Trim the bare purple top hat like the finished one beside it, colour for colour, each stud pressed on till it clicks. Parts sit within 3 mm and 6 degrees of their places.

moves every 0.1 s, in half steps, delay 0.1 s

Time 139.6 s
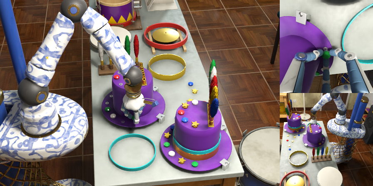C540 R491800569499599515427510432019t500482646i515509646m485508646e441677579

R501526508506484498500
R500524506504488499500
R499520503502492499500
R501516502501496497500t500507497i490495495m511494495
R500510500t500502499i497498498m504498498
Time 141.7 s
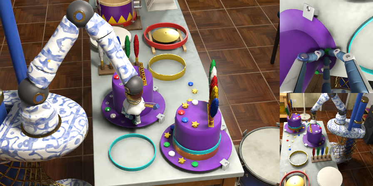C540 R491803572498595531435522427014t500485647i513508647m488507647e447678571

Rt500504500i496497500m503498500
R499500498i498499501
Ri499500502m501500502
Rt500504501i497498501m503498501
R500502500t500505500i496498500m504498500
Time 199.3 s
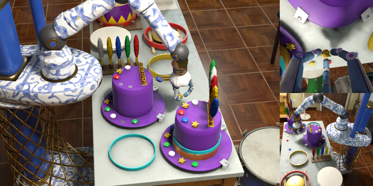C540 R540794596506599514542485590026t500478646i518510646m482510646e482675610

R427492417
R422496421501498502500
R417504429
R410510439501498502500
R403510450
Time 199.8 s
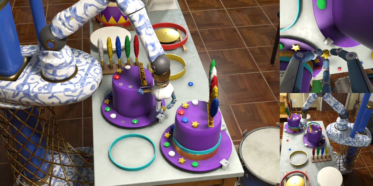C540 R522792576506599514541484590027t500478646i518510646m482510646e476667596

R397506461
R392504482e464470469
R392502499
R397506517
R407514526
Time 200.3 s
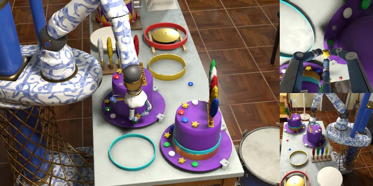C540 R495794567506599515540484590027t500478646i518510646m482510646e466659584

R437522527
R470526522
R490520513
hold
hold
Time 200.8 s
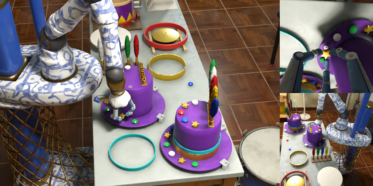C540 R478799572506599515540484590027t500478646i518510646m482510646e461658576

hold
hold
R503512503500494500500e502508482
R505522507499492498500e501518465
R505526507499492498500e502522461
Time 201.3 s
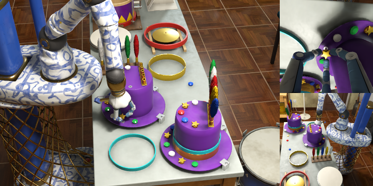C540 R478801573505599515537484591027t500478646i518510646m482510646e462659574

R502522506499494498500e501520465
R501520504e501518470
R501516502e501516474
R500510500e498510484
R500502500e498504494
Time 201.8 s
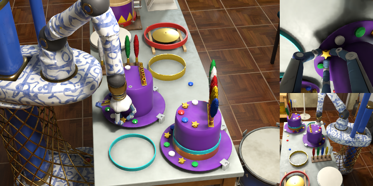C540 R479807574506599515534484593026t500478646i518510646m482510646e462664566

Re499500498
hold
hold
Ri497498498m501498499
Rt500501500i499499500m500499500
Rt500499500i501500500m499500500
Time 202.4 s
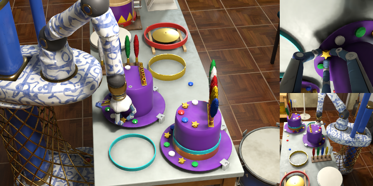C540 R479807574506599515534484593027t500478646i518510646m482510646e462665565

Rt500498500i501501500m499501500
Rt500498500i502501500m499501500
Rt500497500i502501500m498501500
Ri502501500m498501500
hold
Rt500498500
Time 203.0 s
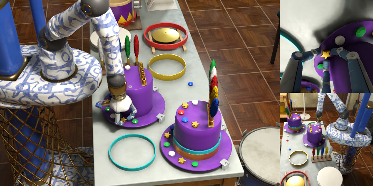C540 R479807574506599515534484593033t500475646i521512646m480512646e462665565

Rt500499500i502501500m498501500
hold
Rt500500501
Rm499501501
R500498500
R500490500i500501500e495490508
R498480501502500499500e491484514
R499478503504500499500e487482510
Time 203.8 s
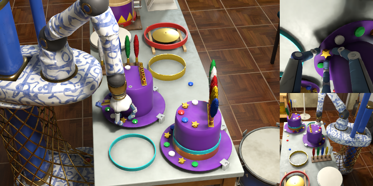C540 R479805574506599515534484593037t500473647i523513646m477513647e462664566

R499482503508502499500
R498488501
hold
hold
Rt500503500i499499501m503498500
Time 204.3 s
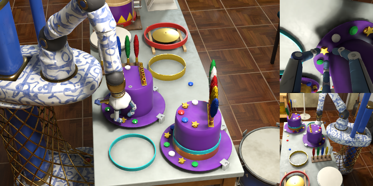C540 R478802575507598519535480592037t500473647i523514646m477513647e459661567

Rt500506500i497498501m505497500
hold
Rt500506500i495497500m505497500
Rt500506500i495497500m505497500
Rt500505500i495497500m505497500
Rt500506500i495497500m505497500
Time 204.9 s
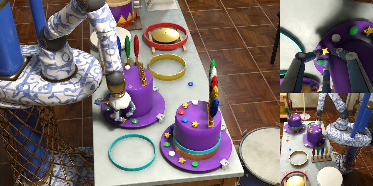C540 R478802575507598519535480592024t500481647i518511647m483510647e459661567

Rt500506500i495497500m505497500
Rt500505500i495497500m505497500
Rt500506499i494497499m506497499
Rt500506499i494496499m506497499
Rt500505500i495497500m505497500
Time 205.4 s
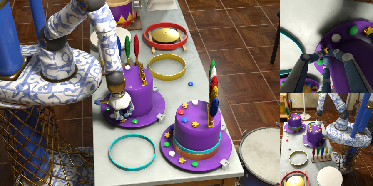C540 R478802575507598519535480592007t500490647i511507647m490506647e459661567

R500502500t500504500i496497500m504497500
R500508500i495497500
R500516500t500505498i494496497m506496497
R500520500i494496496m507495496
R501522502t500512494i484490489m517490489
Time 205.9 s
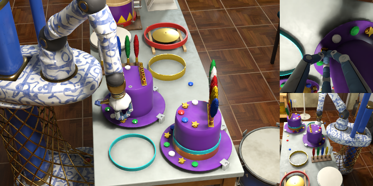C540 R478803575507598519535480592000t500493647i507504648m493504648e460662565

R501528502t500528480i466479467m535478466
R501532502t500539463i456473440m545472438
R499532503t500540460i455473435m545472433
Ri456473436m545472435
Rt500538462i456472438m544471437
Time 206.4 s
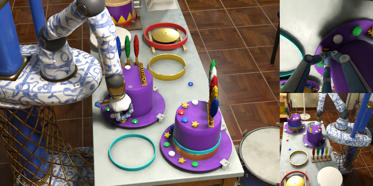C540 R479805574508598519535480592000t500498644i505505645m496506646e459663563

hold
R501524502
R501510502
R500490500
R499466492m544471437
R505448481498496501500t500537464i457472439m544471438
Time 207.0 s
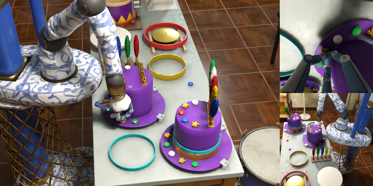C540 R479804574507598519535480592000t500498644i505506646m496506646e459663564

R540460471495488498500t500526477i465477460m536476459
R578484469492478497500t500499495i491492489m510491488
R601502478490474497500t500478502i515506500m485506500
R606510491489474498500t500478502i517509501m482509501
R605510506489476498500i516510503
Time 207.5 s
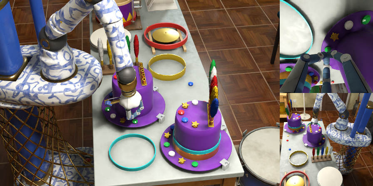C540 R489797568506599516524483596000t500494643i506503644m495504644e464660577

R606508519490478497500
R604506530492480497500
R601506540492480497500
R599504545492482497500
R599504549492482497500
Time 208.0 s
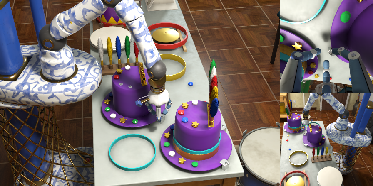C540 R520799573505600508502492600037t500474646i523513646m477513646e477669590

R595502551493482498500
R594502554493482498500e532548554
R592502559495484498500e529550553
R589502562495486498500
R584500566495486498500
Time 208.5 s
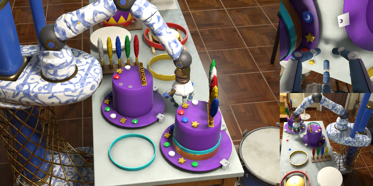C540 R543800585504600503486498599037t500474646i523513646m477513646e486681604

R580500572495488498500
R575504572496488500500
R568512564497490499500
R549522543499494498500
R527528524499496498500
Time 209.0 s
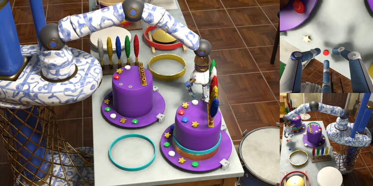C540 R566801605504600498474503597037t500474646i523513646m477513646e493699613

R511520511
hold
hold
hold
hold
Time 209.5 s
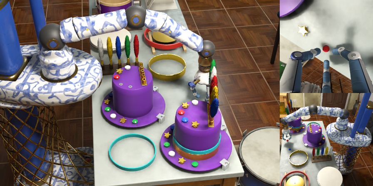C540 R570805608505600498473503596037t500474646i523513646m477513646e494706614

R501512497500498500500
R501524497
R501532497500498500500
R499532498
R499528498500498500500
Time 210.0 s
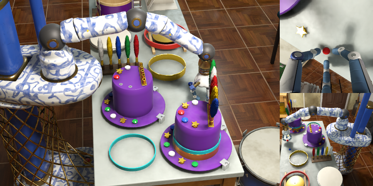C540 R570808608504600498472503596037t500474646i523513646m477513646e495709613

R500524500
hold
hold
Rt500504501i497498501m504497500
Rt500510501i492495501m509494500
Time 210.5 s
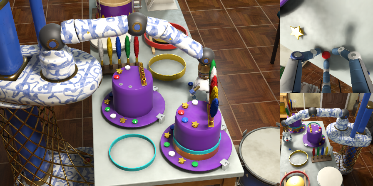C540 R570813607504600498471503596036t500474646i522513646m477513646e495713613

Rt500510500i491495501
R500504500t500503499i496498499m504498499
Rt500506497i493496497m508496496
Rt500509496i489494495m512493494
Rm511494495
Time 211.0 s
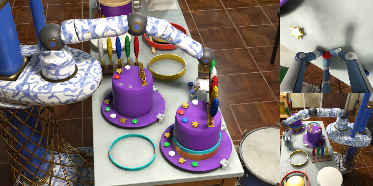C540 R570813608504600498471503596021t500482646i517509646m484509646e495713613

hold
Rt500507497
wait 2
R498482501
R493460503499504498500
R471446518499512498500
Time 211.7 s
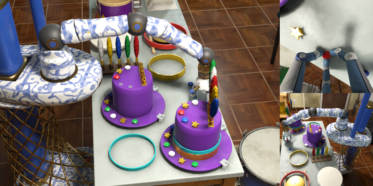C540 R570812608504600498471503596020t500483646i516509646m485509646e495712613

R442446533498522501500e468406551
R419462547496532501500
R409478553496536500500
R401490556496538500500
R400492556496538501500
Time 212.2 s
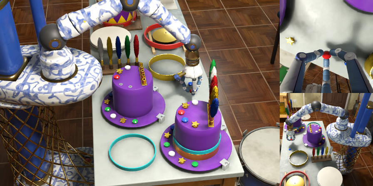C540 R556802615505600496489505599020t500483646i516509646m485509646e487689625

R400496556496538501500
R401498556496536501500e443462567
R399498555496536500500e440468566
R398498553496536500500e438470561
R395496545497536499500e436472555
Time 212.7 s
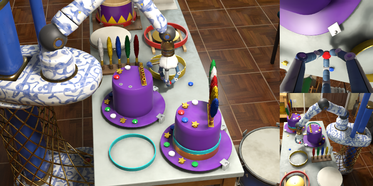C540 R528801631504599491526508596020t500483646i516509646m485509646e472677642

R395494539497536499500
R392488525495534498500
R390486511495532498500
R394486492497532499500
R406492479497528499500
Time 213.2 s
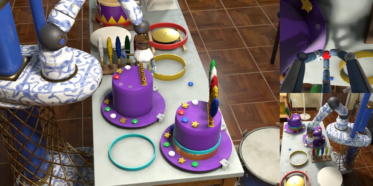C540 R502799640504599487552509585019t500483646i516509646m485509646e453668653

R436506473497518499500
R467520476498510501500
R488518485
Ri490494494m509493495
hold
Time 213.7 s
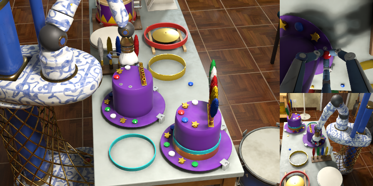C540 R484800635503599485567510574019t500483646i516509646m485509646e450664652

hold
R502510495500496500500t500508496i489493494m511494494
R501520491501492502500t500509496m513493494
R500524489501492502500t500510496
R502524493501492502500i488493494
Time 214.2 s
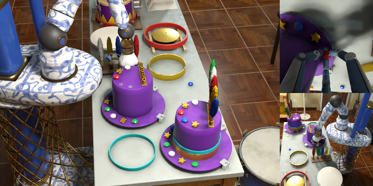C540 R484802634502599485565510575019t500482646i516509645m485508646e452666652

R500520496
R501516497t500507497i491495496m509495496
Rt500502499i497498499m503498499
R500504500499500498500t500499500i501500500m500501500
Ri501501500m499501500
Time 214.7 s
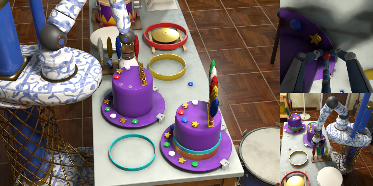C540 R484807632502599485562511578020t500482647i516508646m484508646e457668650

Rt500499500i502501500m499501500
Rt500498499i503502500m498501499
R500500500t500497499i504503500m497502499
Ri505503501
Ri505503501
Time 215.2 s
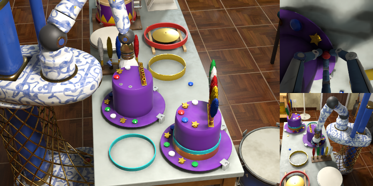C540 R484807632503599485562510578025t500479646i517509645m482509646e457669651

hold
R500498500t500501501i502502502m502500501
R500486500t500503501i499500502m503499501
R500476500498500501500t500506501i496498502m506498501
R500478500485500500500i491495500e441512557
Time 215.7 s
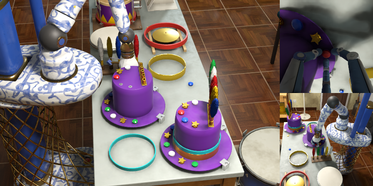C540 R485805632503599484562510578028t500479647i520512646m482510647e456668651

R502486499473500496500t500506500i494496500m505498500e419538594
R501492504479500495500t500506500i495497500m505497500e437534570
R503496501490500497500t500502499i498499499m503498499e472516528
Rt500506498i493496497m507496497
R500500500t500504500i496498500m504498500
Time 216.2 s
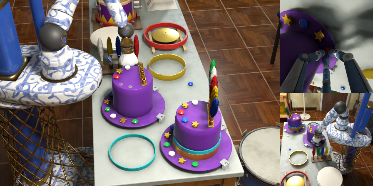C540 R485802632504596471563520576012t500486647i512507646m488507647e443672664

Rm503498501
Rt500503501i498499501m502499501
Rt500505500i496498500m504497500
R500502500t500505500i496498500m505497500
R500510500i496497500
